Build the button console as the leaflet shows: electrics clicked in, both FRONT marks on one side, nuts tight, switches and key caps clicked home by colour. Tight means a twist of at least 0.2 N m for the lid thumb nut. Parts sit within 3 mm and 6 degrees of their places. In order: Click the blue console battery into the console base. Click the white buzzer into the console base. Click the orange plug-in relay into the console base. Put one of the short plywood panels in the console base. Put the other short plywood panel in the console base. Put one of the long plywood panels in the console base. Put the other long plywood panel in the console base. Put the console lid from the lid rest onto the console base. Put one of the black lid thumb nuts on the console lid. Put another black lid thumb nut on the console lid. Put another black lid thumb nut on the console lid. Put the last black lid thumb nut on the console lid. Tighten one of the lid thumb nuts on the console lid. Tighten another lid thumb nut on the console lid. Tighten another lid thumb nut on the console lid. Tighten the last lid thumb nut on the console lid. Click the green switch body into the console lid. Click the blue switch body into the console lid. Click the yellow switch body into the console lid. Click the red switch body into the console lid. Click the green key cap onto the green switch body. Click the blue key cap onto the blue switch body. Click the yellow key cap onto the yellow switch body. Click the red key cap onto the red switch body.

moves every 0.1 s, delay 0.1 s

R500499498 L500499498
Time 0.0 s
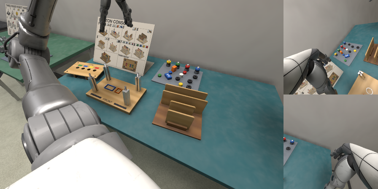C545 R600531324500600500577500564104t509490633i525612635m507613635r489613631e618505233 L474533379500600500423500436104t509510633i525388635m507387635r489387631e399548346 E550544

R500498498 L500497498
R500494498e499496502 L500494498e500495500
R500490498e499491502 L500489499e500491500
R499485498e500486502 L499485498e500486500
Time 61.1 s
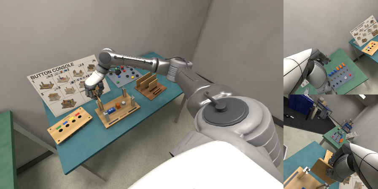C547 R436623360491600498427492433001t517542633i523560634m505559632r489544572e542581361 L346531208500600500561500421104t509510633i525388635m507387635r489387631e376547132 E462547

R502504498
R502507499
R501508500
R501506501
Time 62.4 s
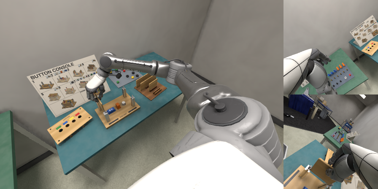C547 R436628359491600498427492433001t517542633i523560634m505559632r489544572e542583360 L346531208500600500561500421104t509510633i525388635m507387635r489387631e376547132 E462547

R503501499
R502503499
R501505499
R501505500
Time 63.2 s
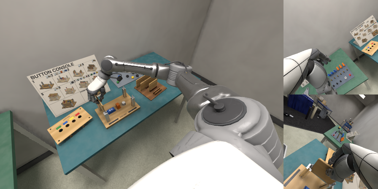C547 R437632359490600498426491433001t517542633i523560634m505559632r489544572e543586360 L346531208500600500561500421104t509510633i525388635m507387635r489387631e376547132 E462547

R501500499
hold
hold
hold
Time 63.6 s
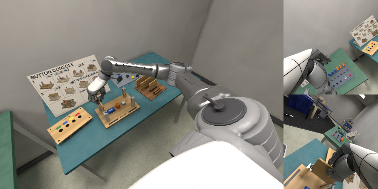C547 R436633359490599498426491433001t517542633i523560634m505559632r489544572e543586359 L346531208500600500561500421104t509510633i525388635m507387635r489387631e376547132 E462547

R500505502498499498500
R499512503496499496500
R499521502496500497500
R501528501
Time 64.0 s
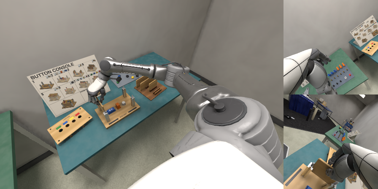C547 R436636360494600494426491433001t517542633i523560634m505559632r489544572e540586359 L346531208500600500561500421104t509510633i525388635m507387635r489387631e376547132 E462547

R502532500
R502530500
R502522499
R502513500
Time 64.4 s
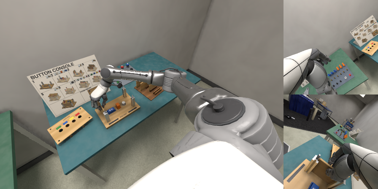C547 R436650360494600493426491433001t517542633i523560634m505559632r489544572e538593356 L346531208500600500561500421104t509510633i525388635m507387635r489387631e376547132 E462547

R502505500
hold
hold
Rt501506498i500497499m500497499
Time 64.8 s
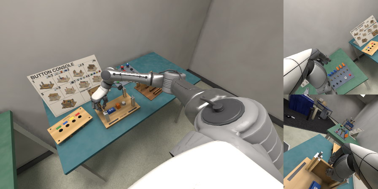C547 R436651360494600493426491433001t517542633i523560634m505559632r489544572e538594356 L346531208500600500561500421104t509510633i525388635m507387635r489387631e376547132 E462547

R502498499t500499500i500499500m500499500
Ri500501500m500501500
hold
Rt500500499i500501500m500501500
R501497500t500499500i500501500m500501500
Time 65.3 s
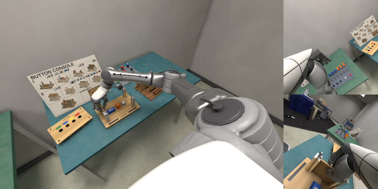C547 R436651360494600493426491433005t517540633i523562635m505561633r489544572e538594356 L346531208500600500561500421104t509510633i525388635m507387635r489387631e376547132 E462547

R501489500t499495500i500505500m500505500
R503480502t498490501i501510500m500511501e502488506
R513474509500504500500t498487501i501513501m501515502
R525473518500509500500t498489501i502510501
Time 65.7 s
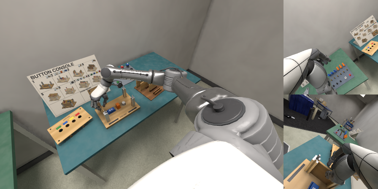C547 R437646361494600493426491434019t516533633i524569635m505569633r489544572e539592357 L346531208500600500561500421104t509510633i525388635m507387635r489387631e376547132 E462547

R539479529500516500500m501505501
R550487537500521500500i501502500
R555493541500525500500m501501501
R555496542500529500500
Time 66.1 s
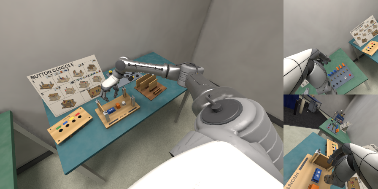C547 R453638374493600496412492454036t514525634i526577636m506577635r489544572e556586358 L346531208500600500561500421104t509510633i525388635m507387635r489387631e376547132 E462547

R554499541500531499500e552485489
R554499541501532499500
R554499541501533499500
R554499541501533500500
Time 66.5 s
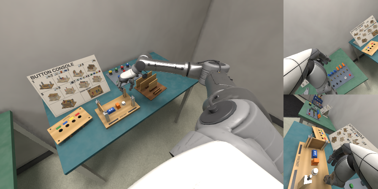C547 R478637394493600500400493504037t514524634i526577635m507578636r489544572e583578352 L345531208500600500561500421104t509510633i525388635m507387635r489387631e375547132 E462547

R554499541501533500500
R554500541500532499500
R554501541500530499500
R553501540501527499500
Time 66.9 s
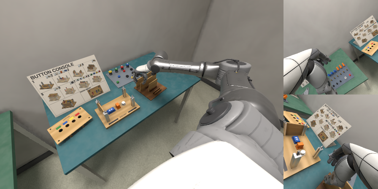C547 R498637409494600502410494543037t514524634i526577635m507578636r489544572e592575347 L345531208500600500561500421104t509510633i525388635m507387635r489387631e375547132 E462547

R549503537501523499500
R543504533501518499500
R533508525500513499500
R523509517500508499500
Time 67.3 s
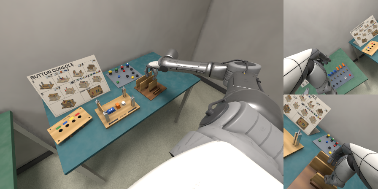C547 R518639425495600503428494570037t514524634i526577635m507578636r489544572e598573343 L345531208500600500561500421104t509510633i525388635m507387635r489387631e375547132 E462547

R512507508501504499500
R504502502
hold
R500499499500500500500
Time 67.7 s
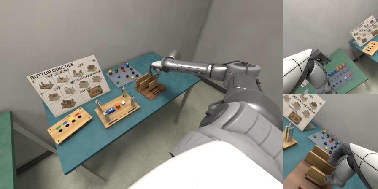C547 R521641427496600504431494572037t514524634i526577635m507578636r489544572e599574342 L345531208500600500561500421104t509510633i525388635m507387635r489387631e375547132 E462547

hold
hold
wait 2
R500499498
hold
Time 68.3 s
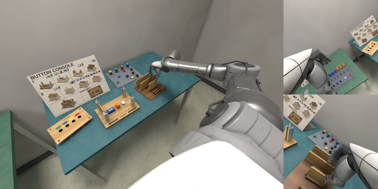C547 R521641427496600504431494572037t514524634i526577635m507578636r489544572e598575343 L345531208500600500561500421104t509510633i525388635m507387635r489387631e375547132 E462547

R500499499
hold
R500499499
hold
R501501499t501504500i500496500m500496500
R501505499t501508500i500493500m500492500
R501511499t502510500i500490500m500490500
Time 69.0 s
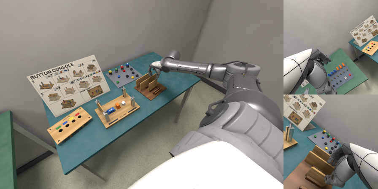C547 R521641427496600504431494572035t514525634i526576635m507577636r489544572e598575343 L345531208500600500561500421104t509510633i525388635m507387635r489387631e375547132 E462547

R501517499t501504500i500495500m500494500
R500520499t501504500i500495500m500494500
R500521499t500501500i500499500m500498500
R501519499t500506499i500496499m500497499r500500499
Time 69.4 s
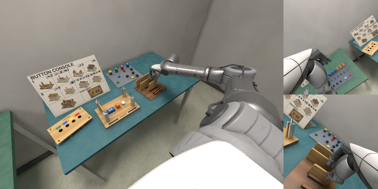C547 R521648427496600504431495572018t516533634i526567636m507567636r489544572e597579342 L345531208500600500561500421104t509510633i525388635m507387635r489387631e375547132 E462547

R501514499t500502500i500498500m500499500r500499500
R501508499t500502499m500498499r500500499
Rt500506498i499497499m500496498r500500498
Rt500500501i500501500m500501500r500501500
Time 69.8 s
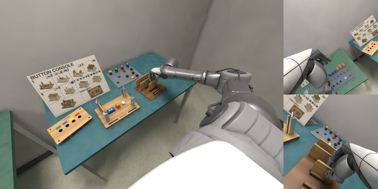C547 R521654427496600504431494572012t516537634i526564636m507564635r489543571e595583342 L345531208500600500561500421104t509510633i525388635m507387635r489387631e375547132 E462547

Rt500498501i500501500m500502501r500500501
hold
hold
Rt502512496i499494498m499494497
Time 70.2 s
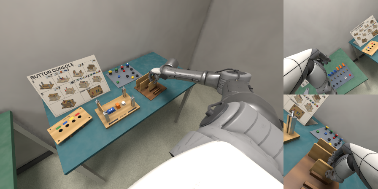C547 R521654427496600504431494572012t516537634i525565635m507565635r489544571e595583342 L345531208500600500561500421104t509510633i525388635m507387635r489387631e375547132 E462547

Rt503514495
Rt503514495i498494498m499494497
Rt503513495i498494498m499494497
Rt503513494
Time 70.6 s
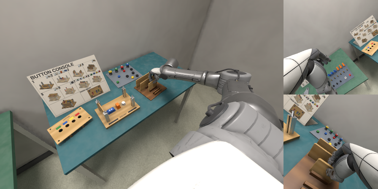C547 R521654427496600504431494572002t518543632i524562634m506562634r489543571e595583342 L345531208500600500561500421104t509510633i525388635m507387635r489387631e375547132 E462547

hold
hold
Rt502512495
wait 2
R500489499
R500478499
R501465499
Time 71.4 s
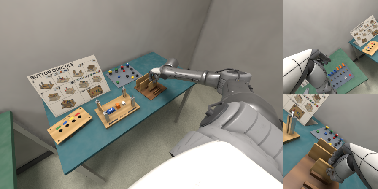C547 R521653427496600504431494572001t518544631i524561634m505561633r489543571e596582342 L345531208500600500561500421104t509510633i525388635m507387635r489387631e375547132 E462547

R500454499
R496446496500496500500
R490445491500490500500
R478457482500481500500
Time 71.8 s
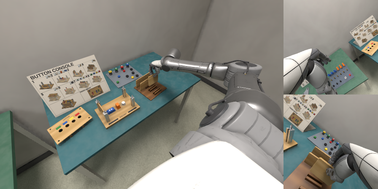C547 R520633426496600505428494569001t518544631i524562634m505561633r489543571e600568343 L345531208500600500561500421104t509510633i525388635m507387635r489387631e375547132 E462547

R468473475499472500500
R465485473499468500500
R467490475499467500500
R470493476499467500500
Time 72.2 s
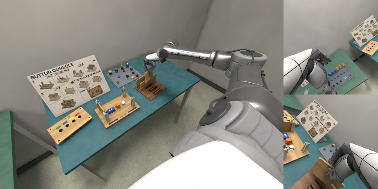C547 R509623418495600503410495542001t518544631i524562634m505561633r489543571e597564346 L345531208500600500561500421104t509510633i525388635m507387635r489387631e375547132 E462547

R471493476499467501500
R470494476499467501500
R470495476499466500500
R469496476500466500500
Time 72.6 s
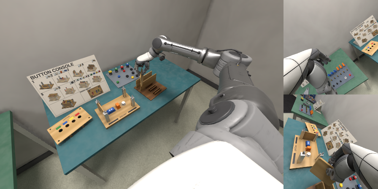C547 R495620407495600500401495491001t518544631i524562634m505561633r489543571e584569353 L345531208500600500561500421104t509510633i525388635m507387635r489387631e375547132 E462547

R467496475500467500500
R465497473499469500500
R465499473499471500500
R471503477499477500500e463505510
